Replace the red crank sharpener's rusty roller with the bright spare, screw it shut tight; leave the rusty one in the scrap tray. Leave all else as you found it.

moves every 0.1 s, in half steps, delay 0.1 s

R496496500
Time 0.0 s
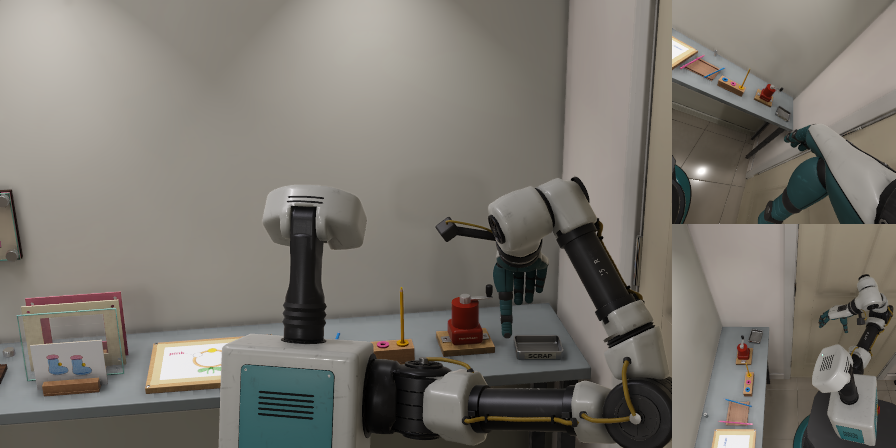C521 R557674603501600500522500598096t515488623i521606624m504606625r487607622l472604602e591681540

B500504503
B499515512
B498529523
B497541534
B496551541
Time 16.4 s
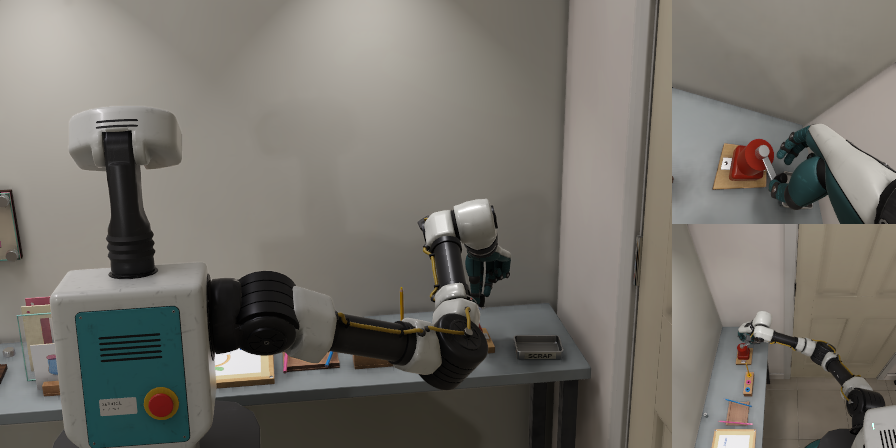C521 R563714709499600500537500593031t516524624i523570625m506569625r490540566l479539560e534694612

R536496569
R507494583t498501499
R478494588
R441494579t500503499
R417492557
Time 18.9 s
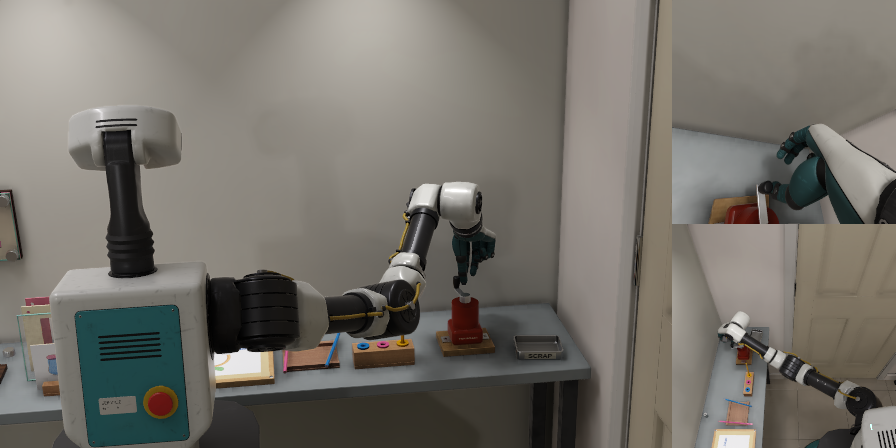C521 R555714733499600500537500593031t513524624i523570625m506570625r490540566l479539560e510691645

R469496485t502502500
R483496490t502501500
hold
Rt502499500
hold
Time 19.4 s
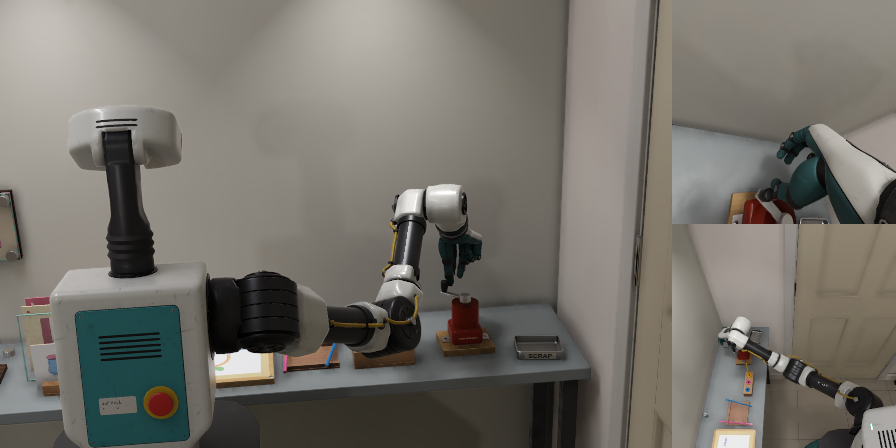C521 R549714731499600500538500593028t514526624i523570625m506570625r490540566l479539560e510698641

Rt502498501
hold
R496496496t502498501
R489496489500498498500
R479496482t501499500
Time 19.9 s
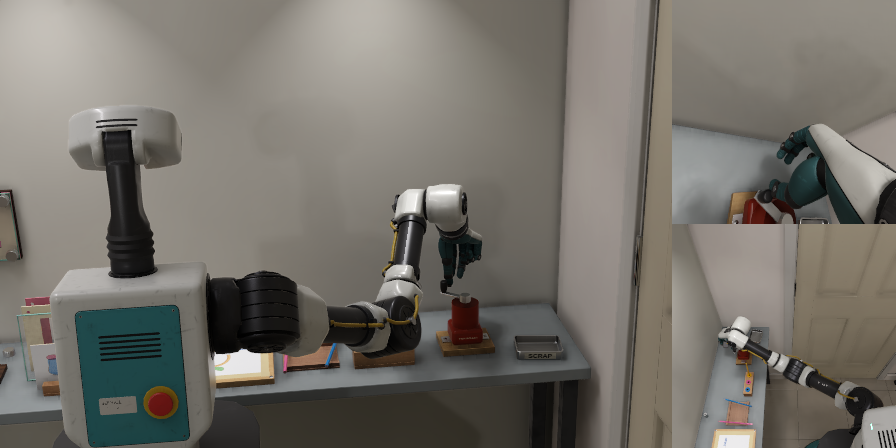C521 R549714731499600500537500593030t516525625i523570625m506570625r490540566l479539560e510698641

R474496472
R473496461t500499500
R477494444500502500500
R488496429
R513496417t499498500
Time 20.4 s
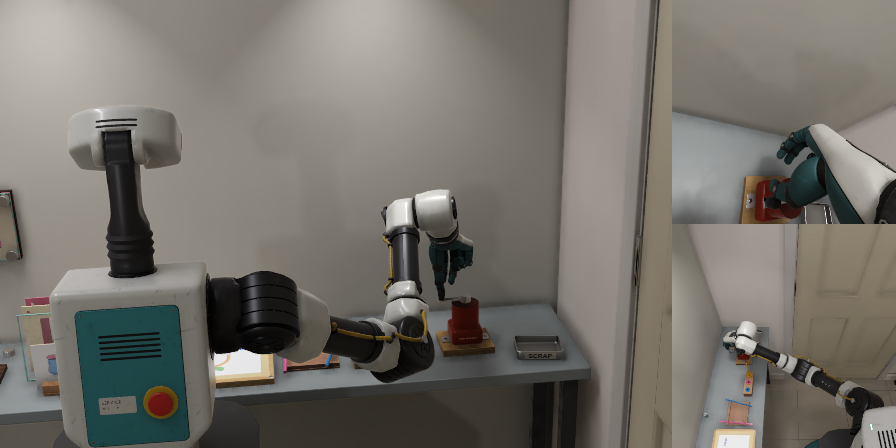C521 R544714722501600501537499593030t516525625i523570625m506570625r490540566l479539560e514704632

R541496419
R568494438
R585494465
R592494502
R585496534t498500499
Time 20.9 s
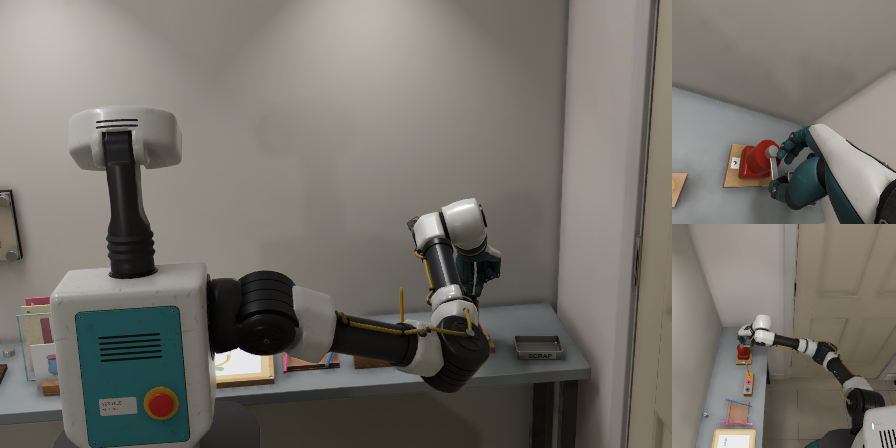C521 R558714708500600500537500593032t516523625i523570625m506570625r490540566l479539560e534695610

R559496559
R536496573
R505496583t499502500
R476494586t500502500
R441494575
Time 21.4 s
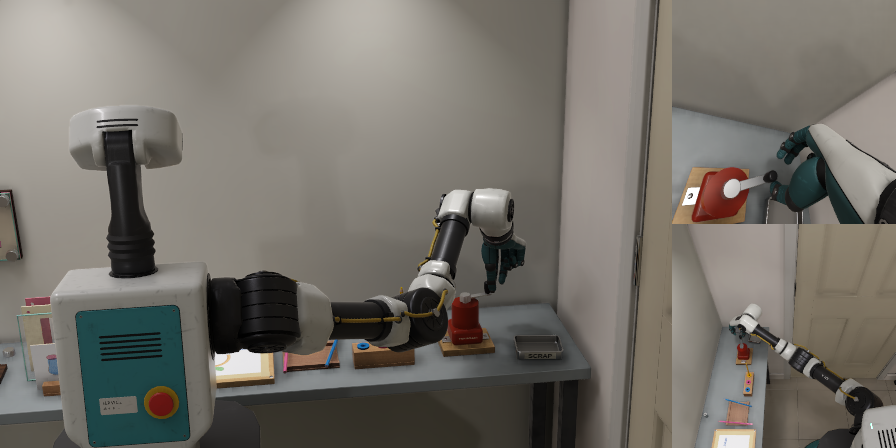C521 R569714724499600500537500593031t514523624i523570625m506570625r490540566l479539560e520692635

R417492557
R408494524
R406494492
R420496457
R436496430
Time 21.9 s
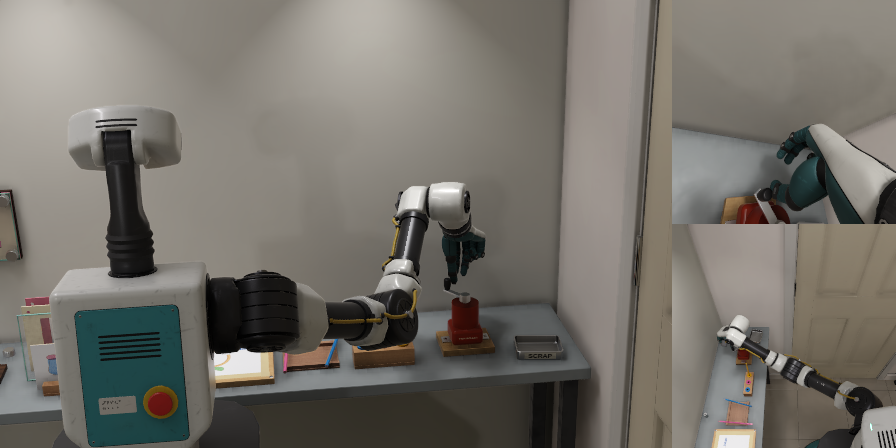C521 R549714732500600500537499593031t514524624i523570625m506570625r490540566l479539560e509695644

R466496409
R497498399
R532498408
R561496425
R582494457
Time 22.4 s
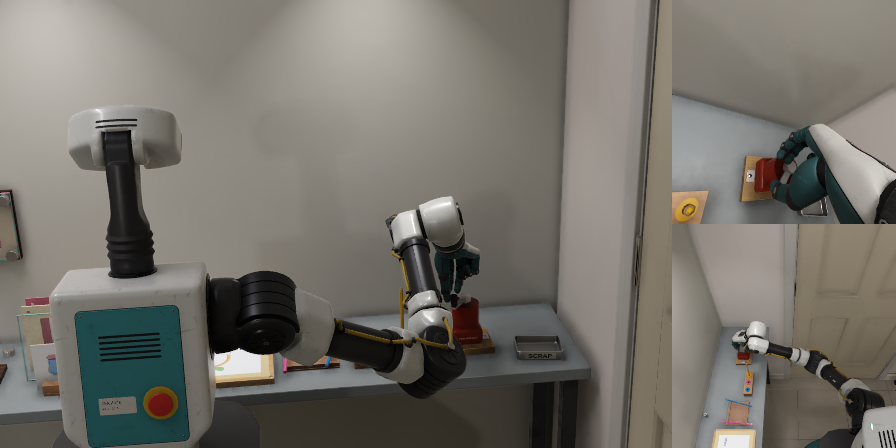C521 R547714711501600501537499593030t514524624i523570625m506570625r490540566l479539560e526703618

R591492488t501500500m500499500
R586494522t501505500i500498500m500497499r500500499l500500499
R568496546t500499500i500501500m500499500r500500501
R547498564t500499500i501500500m500501500r500500501
R517496578
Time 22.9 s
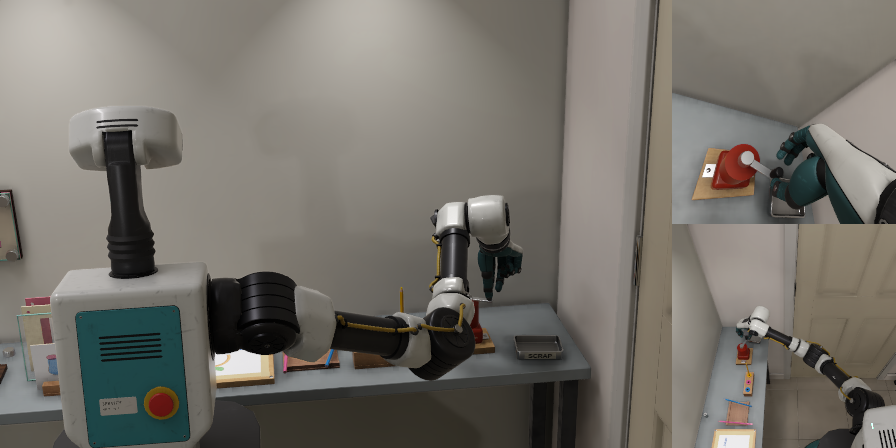C521 R568714714499600500537500593028t515526624i523569625m506568625r490540566l478539559e529695620

R492494586l501500501
R459492581
R432492568i499500500r500500499
R412494536
R409496506
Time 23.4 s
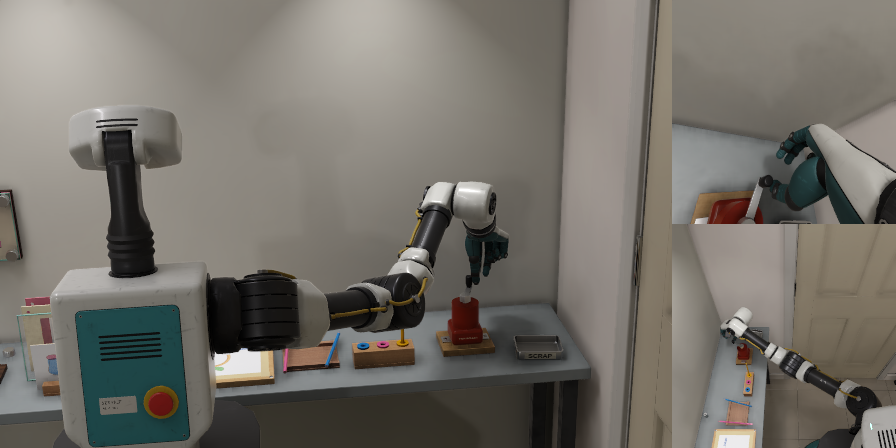C521 R561714733499600500537500593031t515524624i524570625m506570625r490540566l479539560e512688645

R424498477
R443496465
R465496463
R481496470
R502496474
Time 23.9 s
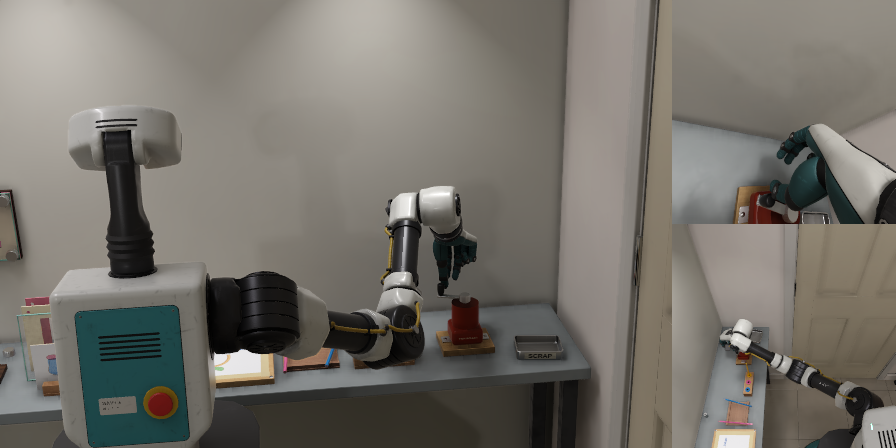C521 R546714728501600501537499593030t515524624i523570625m506570625r490540566l479539560e511701638

R518496474
R529496464
R532498457
R528502456
R520508460
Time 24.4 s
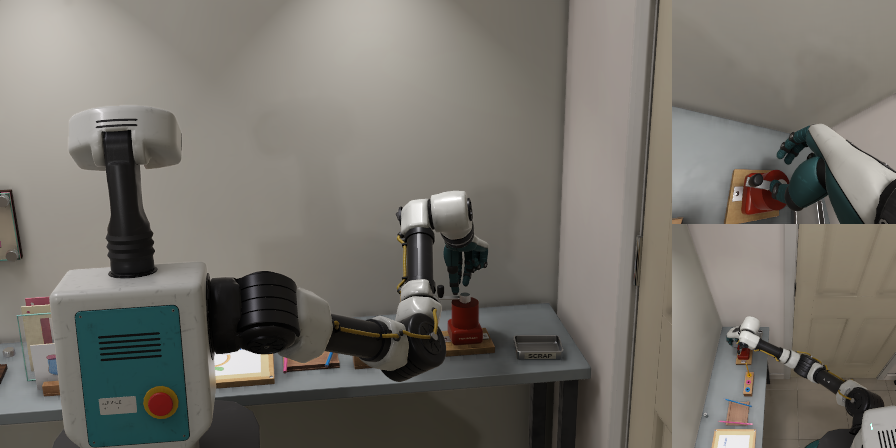C521 R552714720500600500537500593031t515524624i523570625m506570625r490540566l479539560e519702630

R508516473
R501522486
R498516496
hold
hold
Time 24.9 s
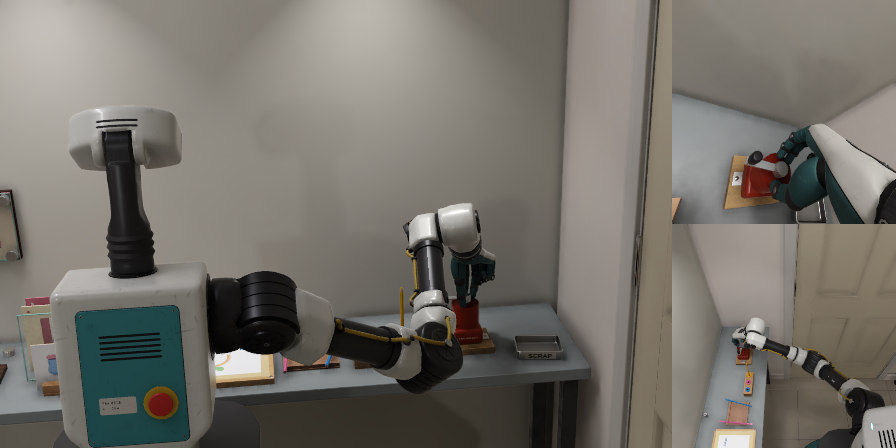C521 R554719715500600500537500593030t515524624i523569625m506569625r490540566l479539560e525702621

Rt500504500i500496500m500496500
hold
Rm500496500
Rt500503500i500496500m500496500
Rm500496500
Rt500503500i500496500m500496500
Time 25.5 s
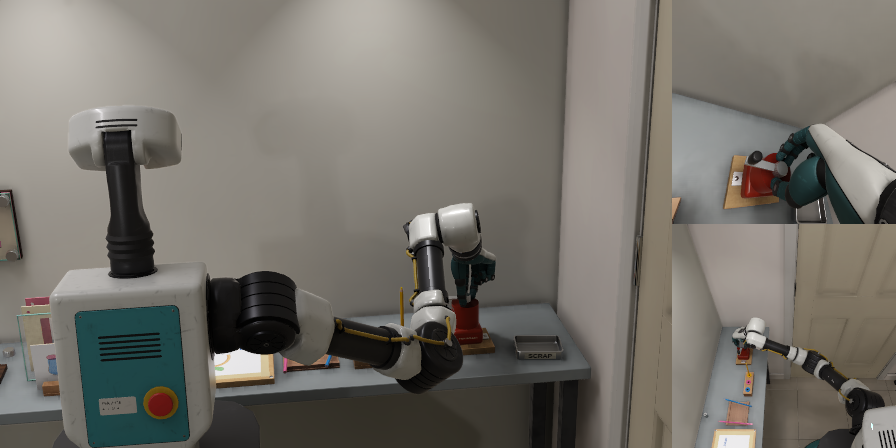C521 R554719715500600500537500593022t515528624i523565625m506565625r490540566l479539560e525702621

Rt500503500i500496500m500496500
Rt500504500i500498500m500496500
Rt500499500i500499500m501500500
Rt501510497i499495498m500496498r500500499l500500499
Rt502520493i499490496m500491495r500500497l500500497
Rt503527490i498486495m499487494
Rr500500497l501500497
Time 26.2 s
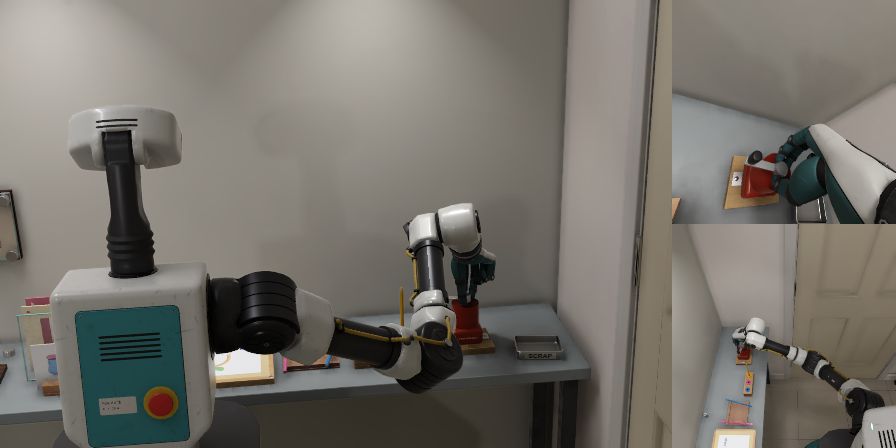C521 R554719715500600500537500593014t515532624i524561625m506560624r490540564l479539558e525702621

Rr500500497l501501497
hold
Rr500500497l500500498
Rr500500497l500500498
hold
R498494498r500501498l500501498
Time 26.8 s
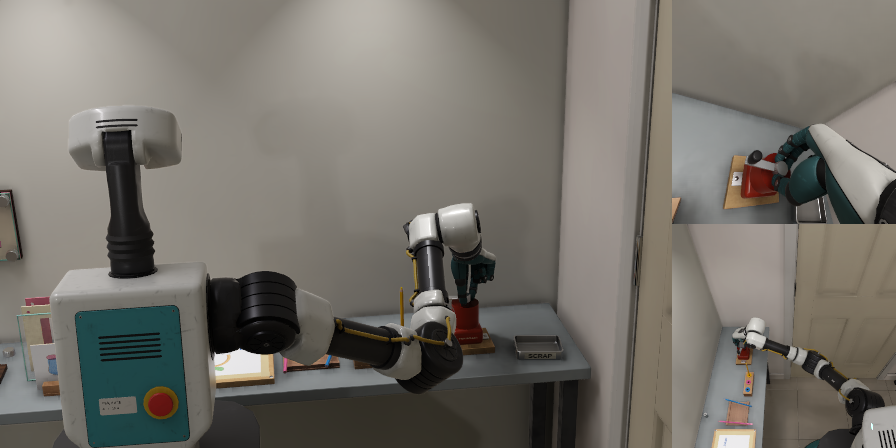C521 R554719715500600500537500593013t515532624i524561625m506559624r490540559l479540554e525702621

R498492498
R498484498
R496474498r499501499l500501499
R484468503500504500500
R465468511500508500500
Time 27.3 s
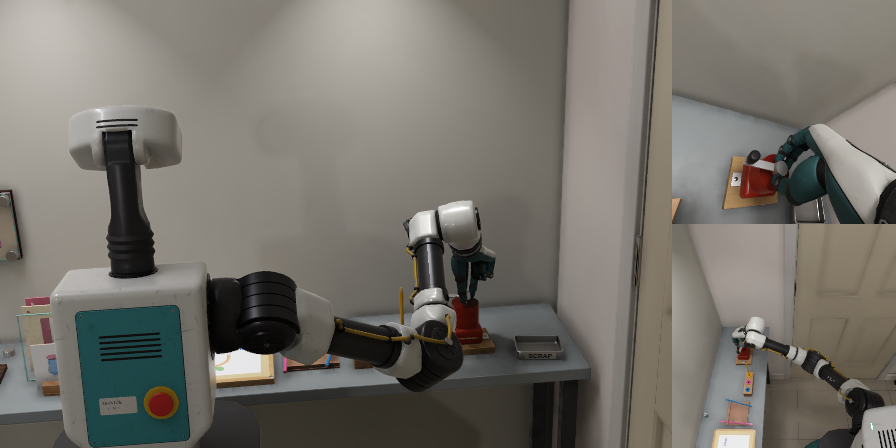C521 R554717715500600500537500593013t515532624i524561625m506559624r490541557l479541552e525701622

R438476525500512500500r500501499
R415490535500516500500
R400506539500516500500
R398520539500516500500
R404536536500514498500
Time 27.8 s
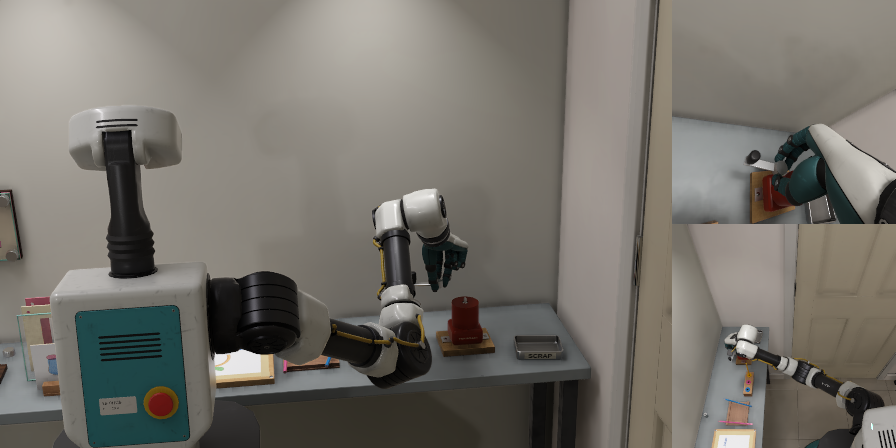C521 R538714722500600501547500588013t515532624i524561625m506559624r490542556l478542551e510707633

R413554534500514500500
R425570528500514500500
R440584523500512500500
R461586513500508500500
R479578506500506500500
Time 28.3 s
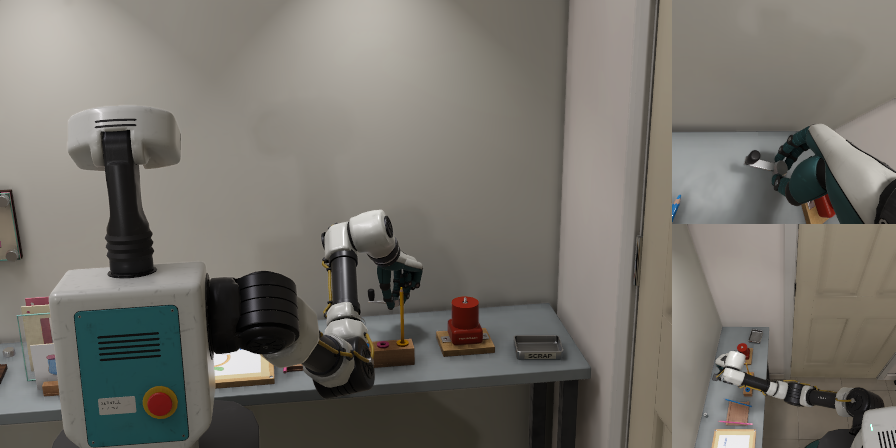C521 R518729730500600500557500582013t516532624i524561625m506559624r490542556l478542551e489716639

R492560501
R496538498
R498518498
R498504498
hold
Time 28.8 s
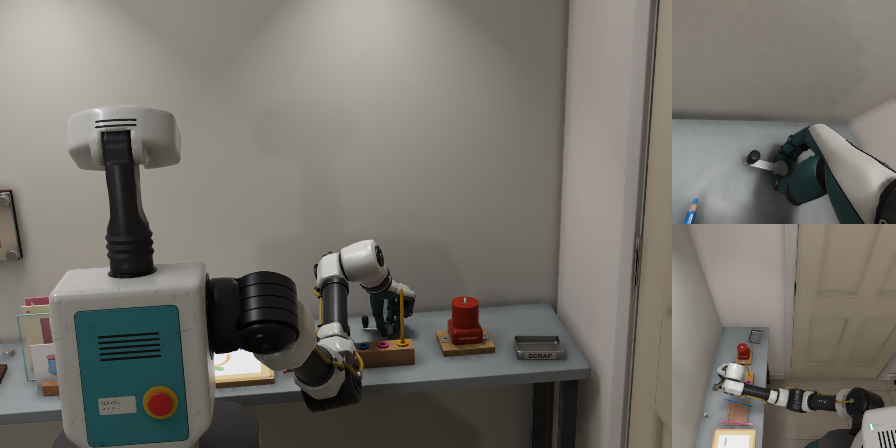C521 R515743731500600500560500580013t515532624i524561625m506559624r490542556l478542551e485721637

hold
Rt501513496i499493498m500494498
R498496498t499500500i500499500m500499500
Rt500498500i500502500m500502500
Rt500497500i500505500m500504500
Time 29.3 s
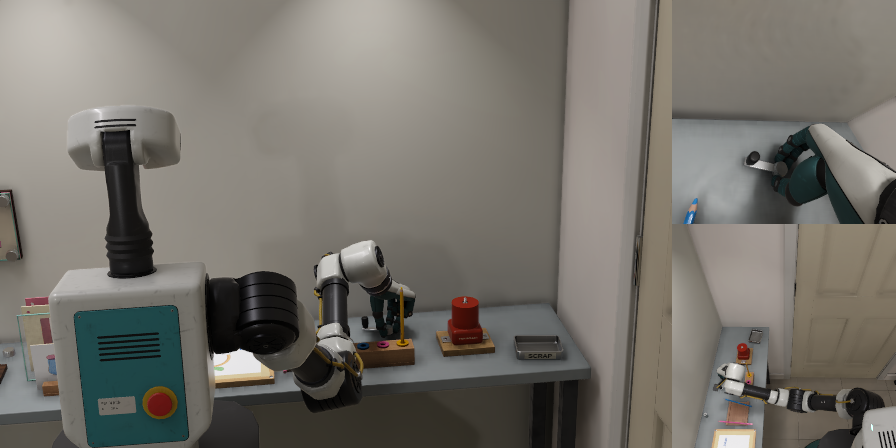C521 R515743731500600500560500580015t515530624i524561625m506560625r490542556l478542551e485721636

Rt500491500i500511500m500512500r500499502l500499501
R498494498t500476500i500524500m500523500r500497503l500499504
R498480498t500470499i500530499m500524500r500499506l500499503
R500460498t500481499i499527497m500516500l501499505
R506430497t500496499i499507499m500506500r500499503
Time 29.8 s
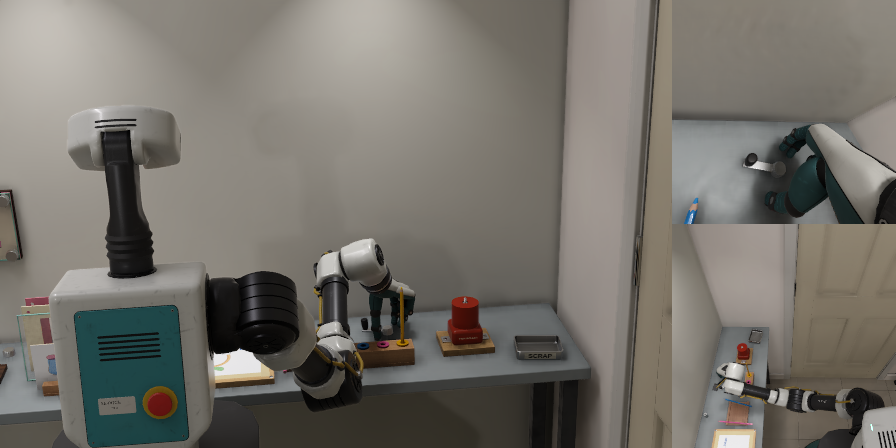C521 R515742731500600500559500580068t515504624i524590625m506585625r490540561l478540554e485720637

R519410490t500504500i500495501r500500502l501499504
R540404481t500504501i500491502r500500502
R559412473r500500502
R575428467r500500502l500500501
R586444463
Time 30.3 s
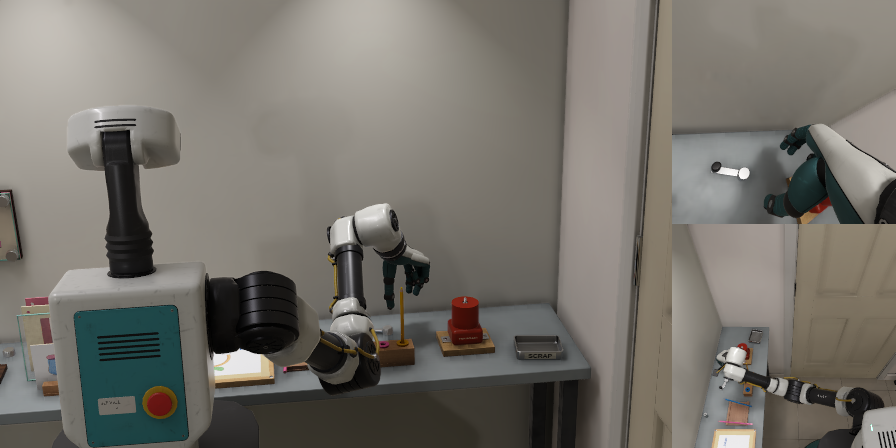C521 R524722728500600500560500580067t515506624i523588625m506587625r490540565l479539559e493714640

R594460458
R598476456
R592490458
R582504463
R554518475
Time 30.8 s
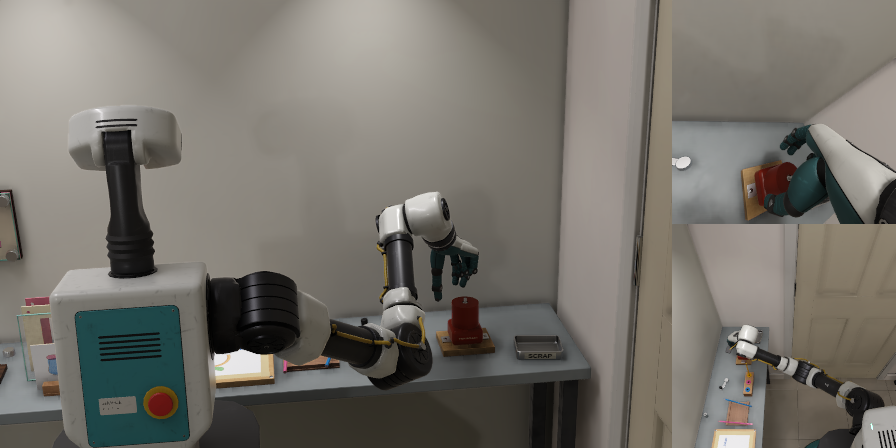C521 R548715718500600500559500580066t515506625i523587625m506587625r490540565l479539560e513706631

R529526485
R509532493
R502532496
R498520498
hold
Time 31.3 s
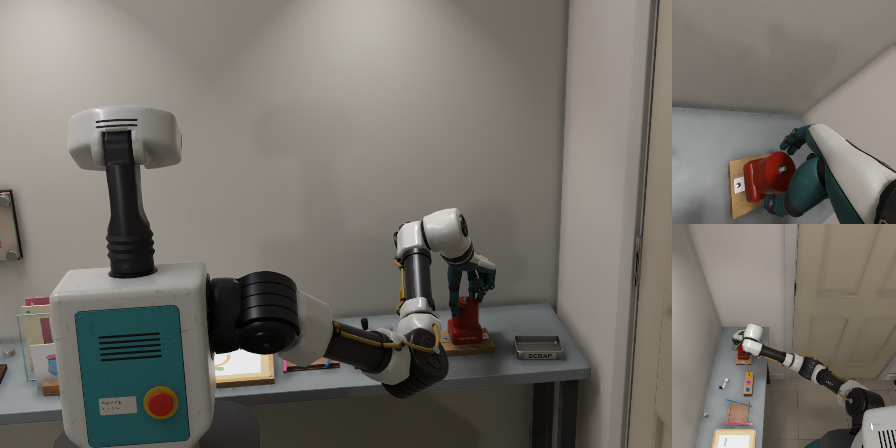C521 R554723716500600500559500580066t515506625i523587625m506587625r490540565l479539560e519706624

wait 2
Rt500504500i500495500m500495500
hold
Rt500504500i500495500m500495500
R498496498t500504500i500495500m500495500
Rt500504500i500495500m500495500
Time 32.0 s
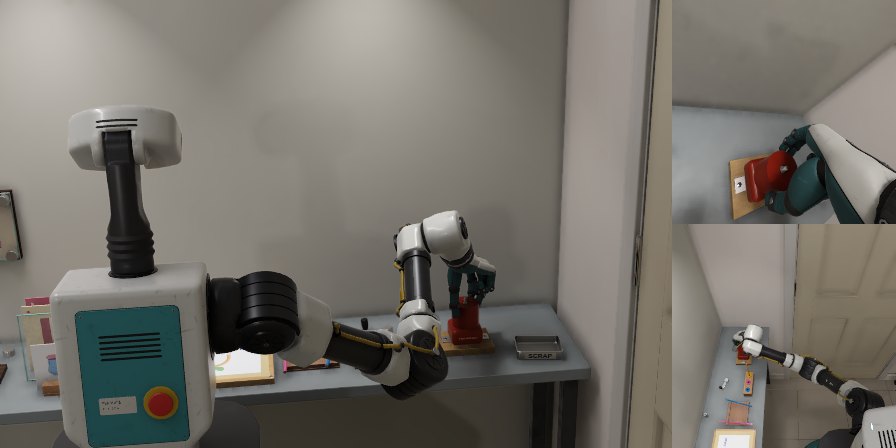C521 R554724716500600500559500580058t515510625i523583625m506583625r490540566l479539560e519707624

Rt500504500i500495500m500495500
Rt500504500i500495500m500495500
Rt500499500i501500500m500495500
Rt500505500i500498500m500499500
Rt501511499i500496499m500497499r500501498l500500498
Rt501517498i499493499m500495498r500500497l501500497
Rt501515498
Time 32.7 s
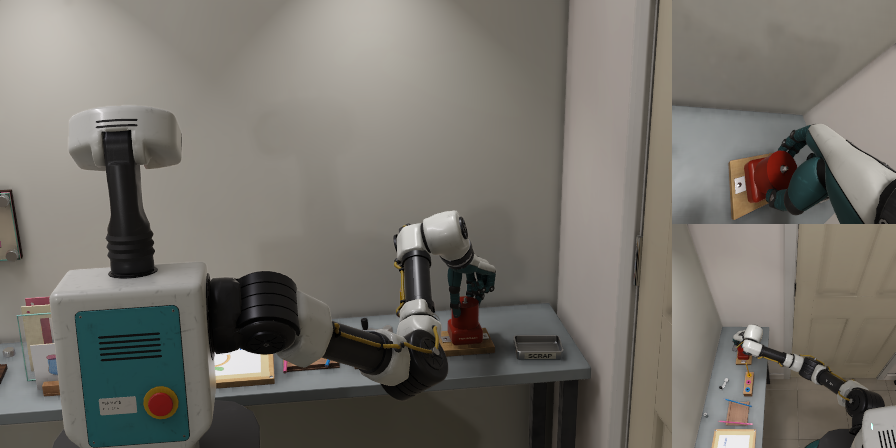C521 R554724716500600500559500580049t515513625i524577625m506577625r490540564l479539559e519707624

Rt500516498i499491499m500492498r500500497l501501497
Rr500500497
Rl500500498
Rt501515498r500500497l500500498
hold
R498494498r500501497l500501498
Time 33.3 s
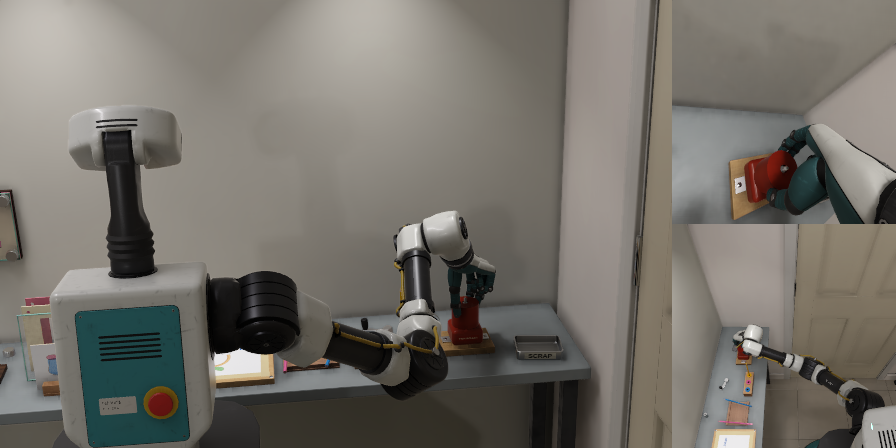C521 R554724716500600500559500580048t515514625i524577625m506576625r490540559l479540554e519707624

R498484498
R498472498
R498450498r499501499l500501499
R498434498
R498428498
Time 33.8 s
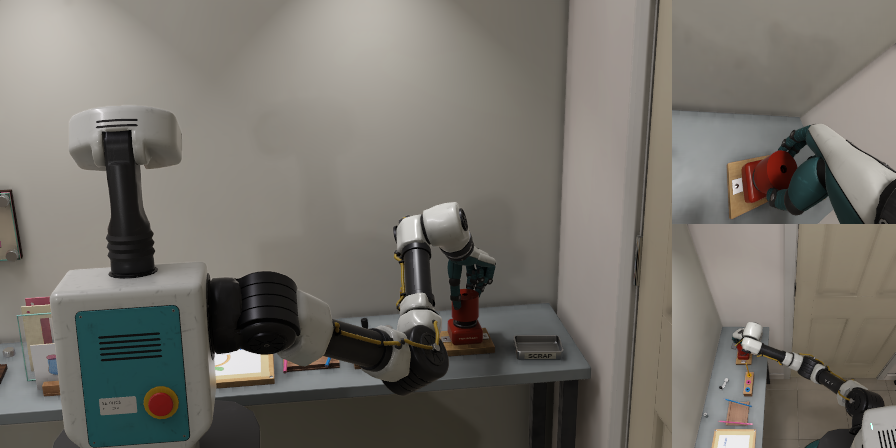C521 R554718716500600500560500580048t515514625i524577625m506576625r490541557l478541552e519705625

R496436502500502500500r500502499l500500499
R487452515500508500500
R475470534500514500500
R459496557500520498500
R447518572500522498500
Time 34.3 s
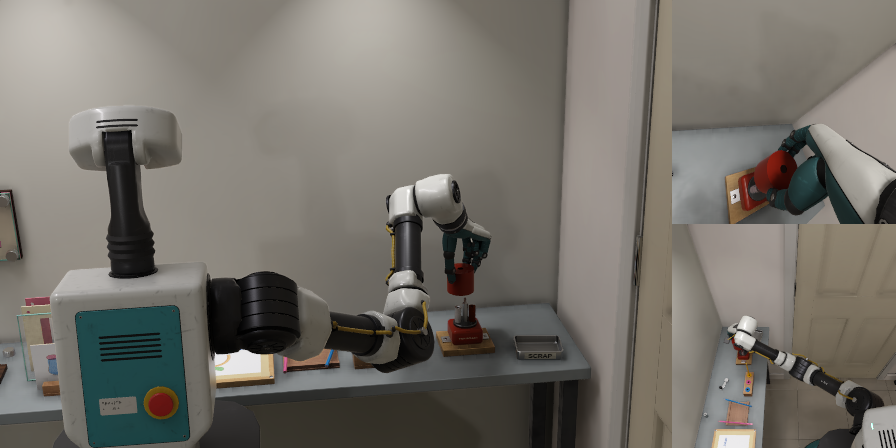C521 R551706720499600500565500576048t515514625i524577625m506576625r490543556l478542551e514701635

R445546573498522498500
R454568562500520498500
R466586545500516500500
R477594528500512500500
R487586515500508500500
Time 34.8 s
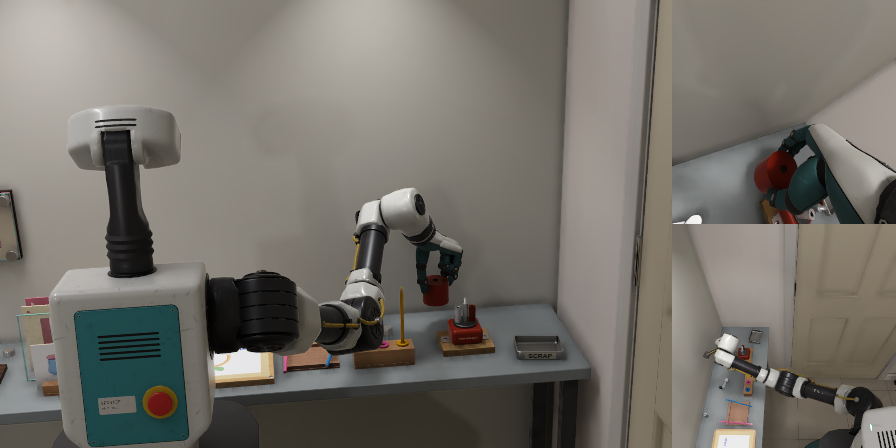C521 R541722736500600499577501564048t515514625i524577625m506576625r490543556l478542551e495700649

R492570505502504498500
R496542500502502498500
R498524496
R498506498
R498500498
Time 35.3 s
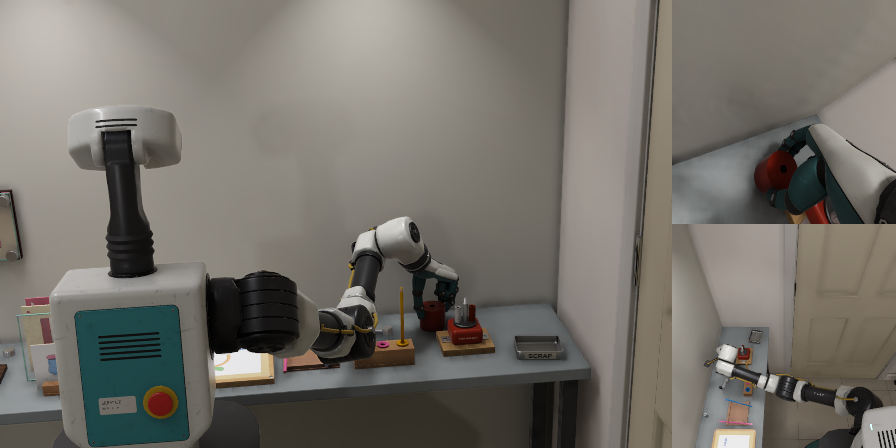C521 R540736738500600500579500562048t515514625i524577625m506576625r490543556l478542551e491704648

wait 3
Rt501512498i499494499m500495499
Rt500504500i500498500m500498500
Rt500499500i500501500m500501500
Rt500497500i500503500m500503500
Rt500496500i500505500m500505500
R498492498t500494500i500508500m500508500r500498504l500499504
R498480498t500496500i500506500r500499503l500499503
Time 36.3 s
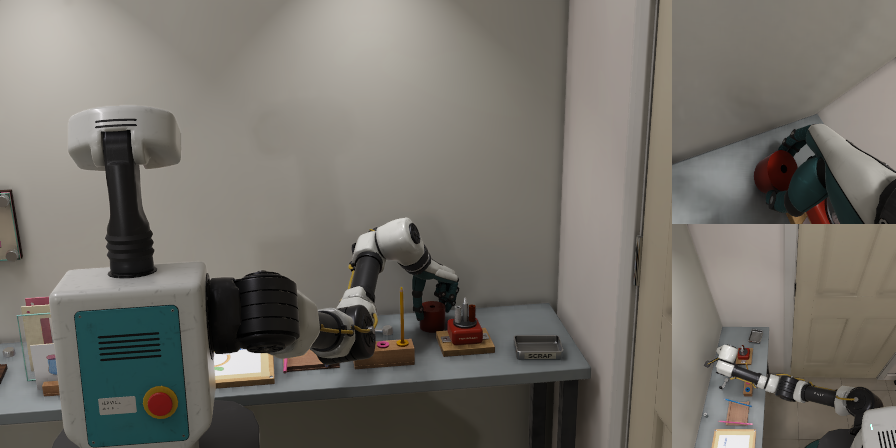C521 R540737738500600500579500562056t515510625i524581625m506581625r490543556l478541551e491704648

R498468498t500499500r500498507l501498506
R498462498r500499504l501500503
R498462496r500500504l500500503
R498474496r500500502l500500502
Rr500500502
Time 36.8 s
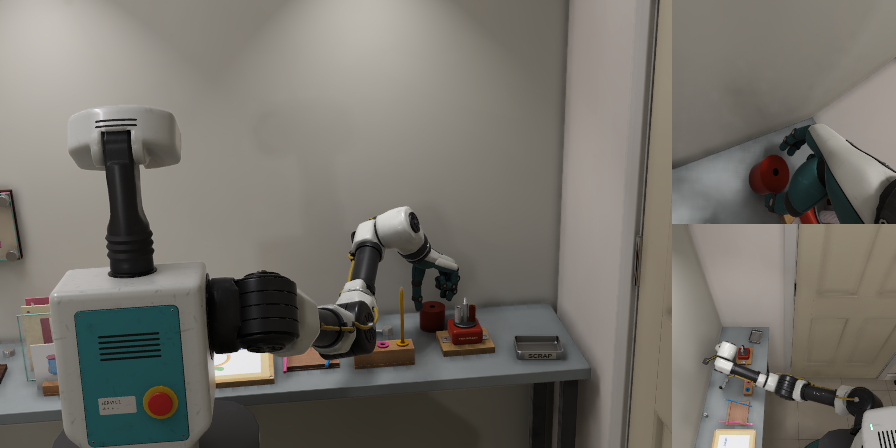C521 R540730738500600500578500562063t515508625i524586625m506586625r490541563l478540557e492702649

Rr500500502
Rr500500502l501500501
Rr500499501
R498486498500498500500t501511500i500488500m500488500r500499501
R501468494500494500500
R509446485500484500500t500511500i500488500m500488500l500499501
R521432472500474500500t500510500i500489500m500489500
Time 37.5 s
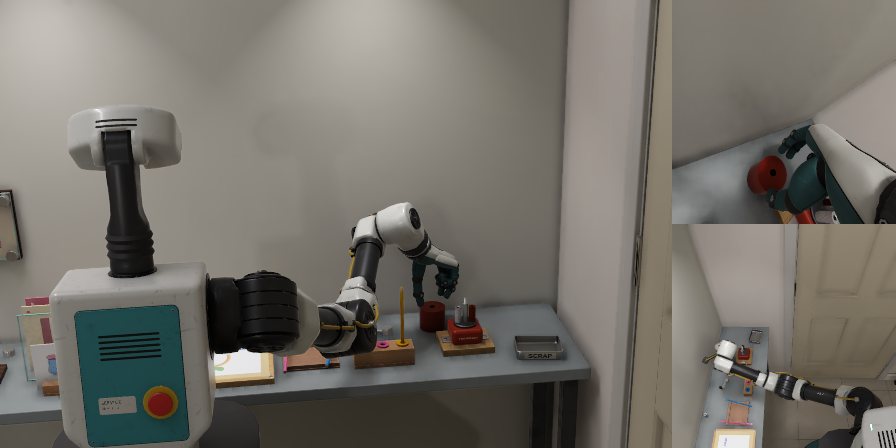C521 R540727738500600500577500563046t515515625i524577626m506577625r490540566l479540559e492702649

R532434457502466500500t500510500i500494500m500495500
R541446445502462500500t500503500i500494500m500495500
R545464440500460500500t500504500m500497500
R545478440500460502500t500503499i500497499m500497499r500500499l500500499
R543490444500460502500t500503500i500499500m500499500r500501500
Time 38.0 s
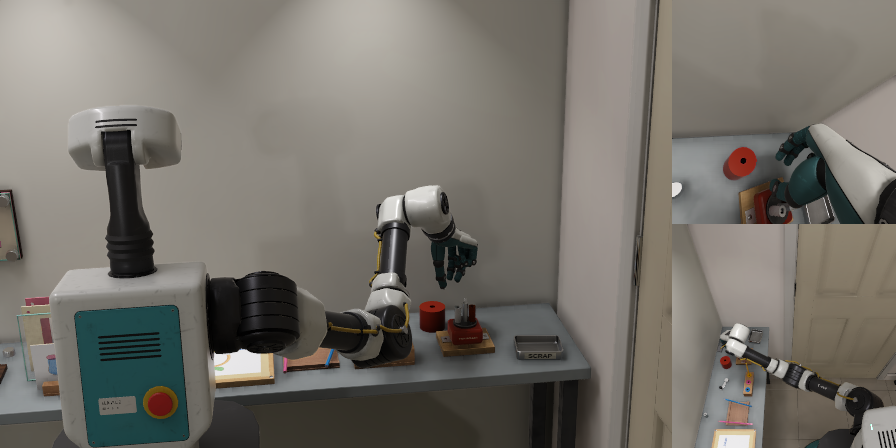C521 R548714727501600500556499583026t515525625i524566626m506567625r490540566l479539560e508702640

R541500445500460500500
R530508456500466500500i500501500
R516512473502476502500l501500501
R505522488502486502500r500499500
R501534494500494500500
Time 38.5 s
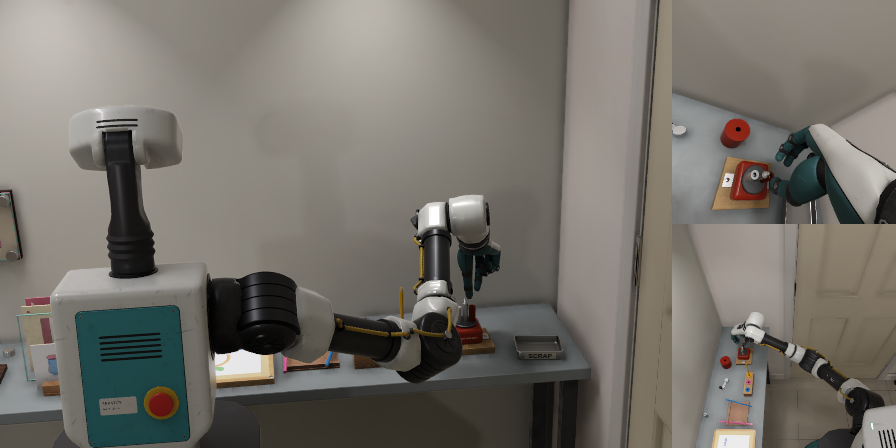C521 R557715716500600500529500596022t515528625i524565625m506566625r490541566l479539559e525699623

R498542496
R498540498
R498528498
R496512498
hold
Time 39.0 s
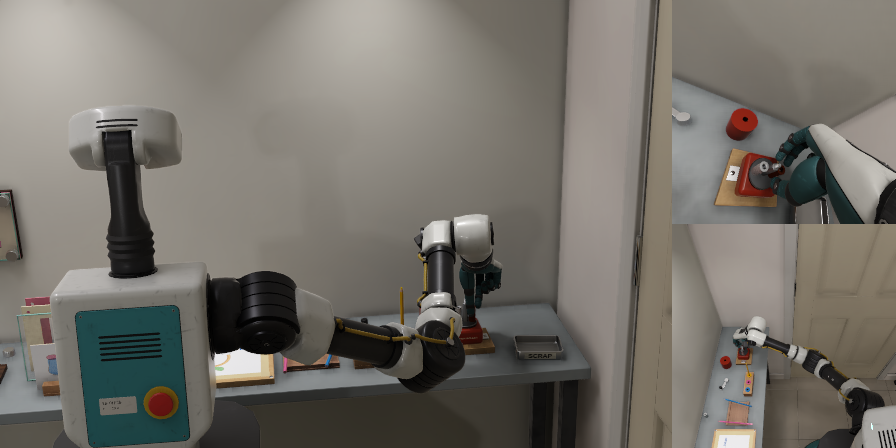C521 R558725716500600500526500596022t515528625i524565625m506566625r490540566l479539560e525701620

R498496498
hold
Rt500506500i500496500m500495500
hold
Rt500506500i500496500m500495500
Rt500506500i500496500m500495500
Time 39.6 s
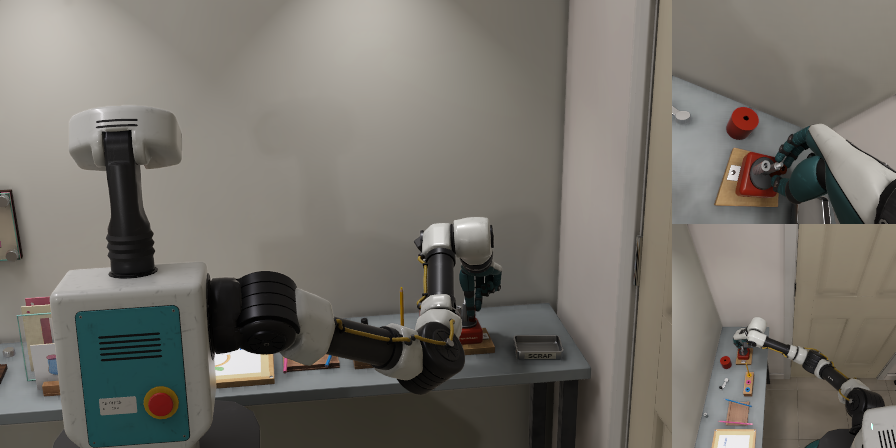C521 R558726716500600500526500596015t515532625i524563625m506562625r490540566l479539560e525702620

Rt500501499i500496500m500495500
Ri500496500m500495500
R498496498i500495500m500495500
Ri500495500m500500499
Rt499500500i500495500m500501499
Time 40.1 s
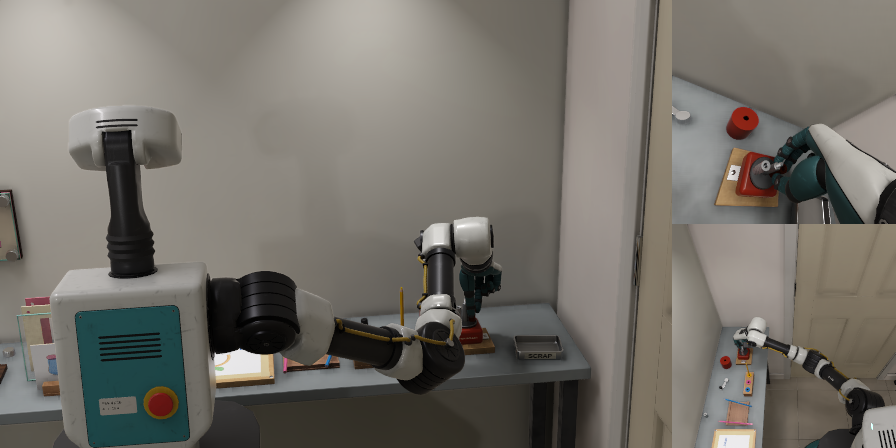C521 R558726716500600500526500596008t515533624i524557625m506556626r490540566l479539560e525702620

Rt500503499i499499499m500498499
Rt501508498i499498499m500495499r500501498l500501498
Ri499499499r500500497l500500497
Rt501508498i499497499r500500497
Rm500496498r500500497l501500497
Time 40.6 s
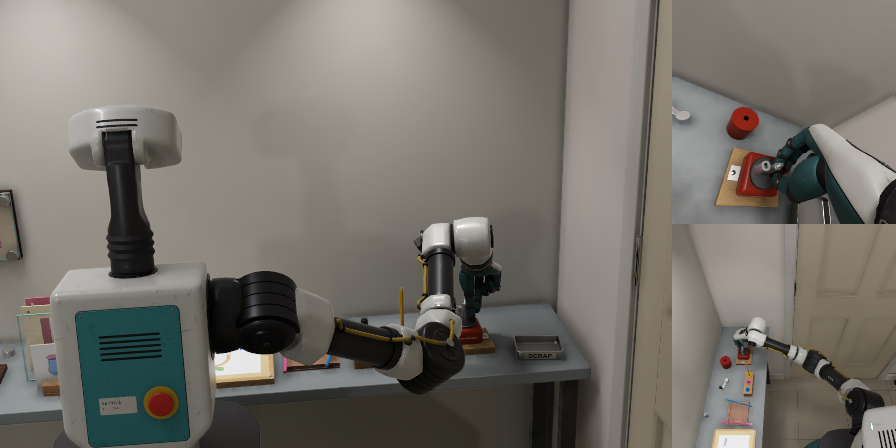C521 R558726716500600500526500596006t516534624i524555625m506555625r490540565l479539558e525702620

Rm500495498r500500497
Rt500508498r500500497l501501498
Ri499496498r500500497l500500498
Rl500500498
R498490498r500501497l500500498
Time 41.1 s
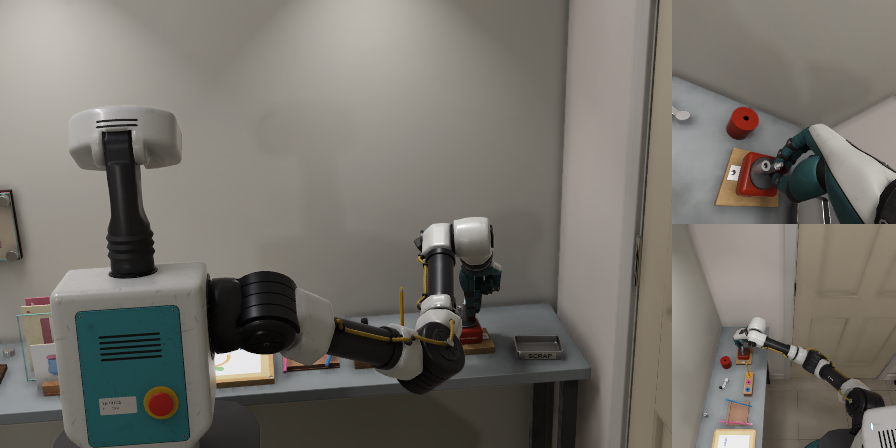C521 R558726716500600500526500596006t516534624i523555625m506555626r490540560l479539554e525702620

R498480498t500509497l500501498
R498462498
R496446498m499495497r499501498l500501499
R500440496t500509497m499494497l500501499
R507448495r499501499
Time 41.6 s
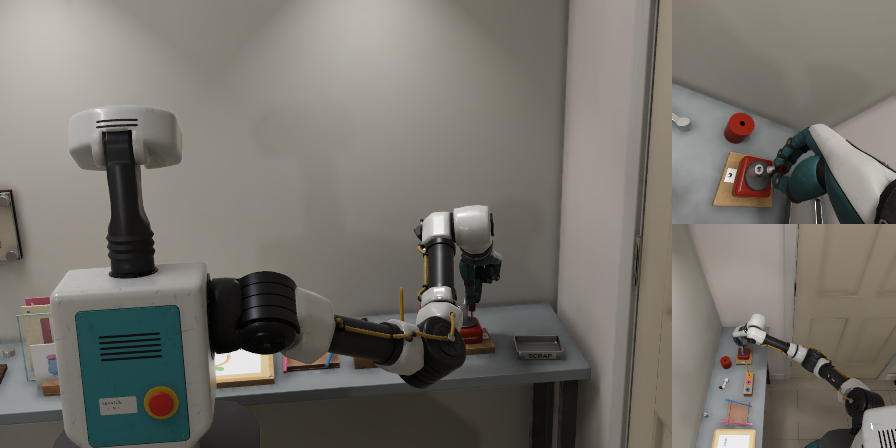C521 R557718716500600500526500596006t516534624i523555625m506554625r490541557l479541552e526700621

R525460488500504500500t500510497r500502499l500501499
R550472478500506500500
R573486468500508500500
R588502464500508500500i499495499
R590520462500508500500
